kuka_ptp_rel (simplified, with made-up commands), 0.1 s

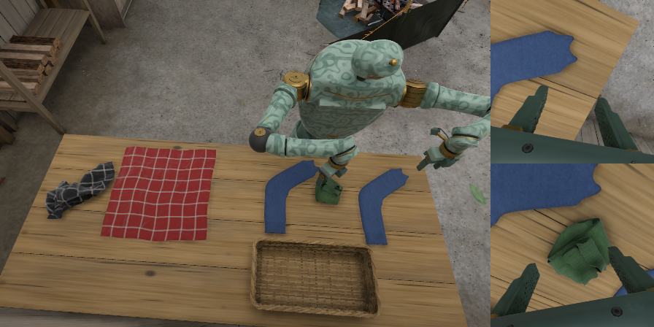R joints 110 29 -79 114 140 -125 88, 473 -88 894, 1 0 -100, -66 75 -1, 88. L joints 134 74 -97 131 149 -122 109, 414 310 922, 1 0 -100, -16 99 0, 60. Torso joints 158. Base. Camera 982 -398 1900, -48 -2 -88, -7 100 1

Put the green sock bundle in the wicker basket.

R: PTP_REL {A1 0.57, A2 0.79, A3 -0.42, A4 -0.45, A5 0.10, A6 0.39, A7 1.14}
R: GRIP(94.1)
